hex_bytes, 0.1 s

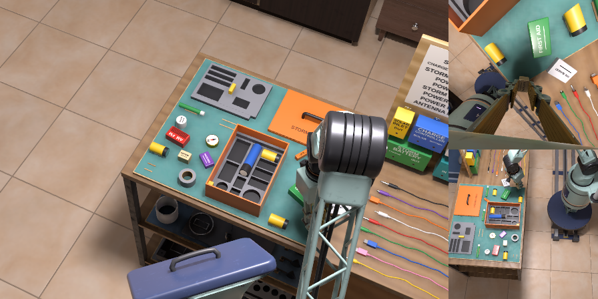R 347 1731 859, 8 98 -18, 92 0 39, 29. Base. Camera 2612, 3 84 54, 100 -4 0

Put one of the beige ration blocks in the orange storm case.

88479374881E8018CCE16800800800
